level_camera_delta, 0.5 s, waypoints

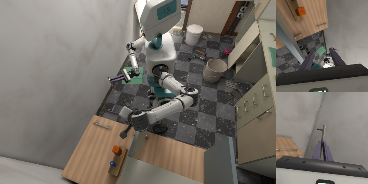R -295 985 793, -87 -16 -47, -44 -19 88, 11. L -104 730 346, -32 80 51, -79 -52 33, 66. Base. Camera 1187, -5 83 56, 100 6 0

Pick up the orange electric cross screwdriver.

R501501500499499502489 L437580455504422448500 B500500500
